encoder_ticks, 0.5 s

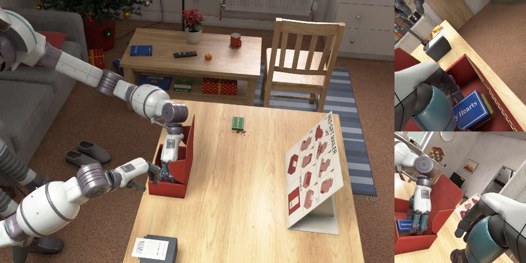R joints 48 45 -10 112 75 -60 -21, 726 -248 993, 30 30 -91, 63 65 42, 24, tips 22 36 153, 30 80 154, 6 81 154. L joints 72 23 -47 83 72 -73 -54, 770 -9 811, 13 -3 -99, 1 100 -3, 53, tips 20 -16 153, 30 -90 154, 6 -90 155. Torso joints 451. Base. Camera 1028 -1320 2161, -9 76 -64, 99 13 2
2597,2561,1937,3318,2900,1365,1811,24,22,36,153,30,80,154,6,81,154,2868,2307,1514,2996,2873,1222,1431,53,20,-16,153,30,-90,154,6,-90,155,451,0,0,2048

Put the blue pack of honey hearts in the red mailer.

2598,2561,1937,3317,2901,1365,1810,24,21,36,153,30,80,155,6,81,154,2867,2307,1515,2996,2873,1223,1430,56,20,-15,153,30,-91,154,6,-91,155,451,0,0,2048
